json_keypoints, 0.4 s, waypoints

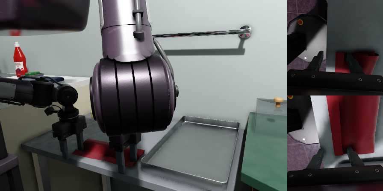R 251 -108 736, 1 0 -100, 100 -2 1, 60. L 242 113 734, 0 0 -100, 100 -4 0, 60. Base. Camera -257 -432 1104, 86 44 -25, 44 -90 -4
{"right": {"points": [250.3, -107.4, 855.9, 210.9, -106.6, 735.7, 290.9, -108.6, 736.1]}, "left": {"points": [242.3, 112.5, 854.4, 281.6, 111.2, 734.2, 202.1, 114.0, 734.5]}, "base": [0.0, 0.0, 0.000]}

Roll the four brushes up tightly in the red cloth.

{"right": {"points": [250.1, -107.5, 855.5, 212.7, -106.8, 735.3, 288.8, -108.7, 735.7]}, "left": {"points": [241.2, 112.0, 854.9, 279.4, 110.9, 735.0, 203.8, 113.7, 734.7]}, "base": [0.1, 0.1, 0.000]}
